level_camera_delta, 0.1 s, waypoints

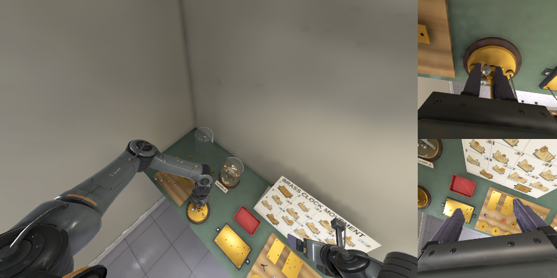R 342 619 -5, 6 97 25, 97 0 -22, 94. L -57 895 187, -13 98 -14, 73 0 -69, 25. Base. Camera 966, 0 81 59, 100 0 0

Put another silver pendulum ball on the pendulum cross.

R500500500 L494452510499500501509 B500500500
